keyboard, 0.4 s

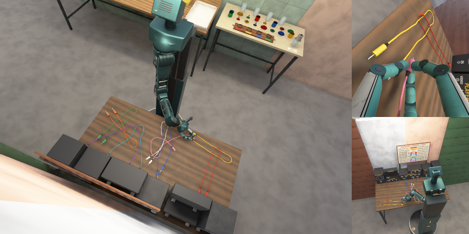R 266 1320 538, 68 56 -47, -27 -41 -87, 8, tips 0 -13 152, 9 5 150, -12 7 152. Base. Camera 1374, 10 88 47, 99 -11 0

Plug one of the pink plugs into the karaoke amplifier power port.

> a2 r37 s1 k1 q3 l3 x8 thumb 0 9 -6 index -10 -5 -7 middle 11 -7 -8
